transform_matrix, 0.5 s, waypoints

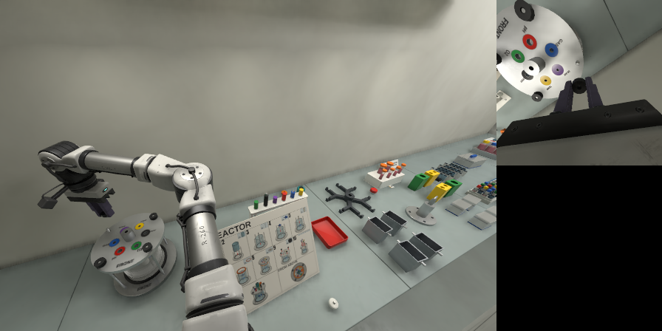R 774 298 253, 0 -1 -100, 41 91 -1, 24. Base. Camera 253 -30 700, 78 -28 -56, -34 -94 0
matrix: -0.911 0.412 0.000 0.774 0.412 0.911 -0.011 0.298 -0.004 -0.010 -1.000 0.253; gripper: 0.024
base: 0.000 0.000 0.000

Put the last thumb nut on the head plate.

matrix: -0.911 0.412 0.000 0.767 0.412 0.911 -0.011 0.299 -0.004 -0.010 -1.000 0.234; gripper: 0.000
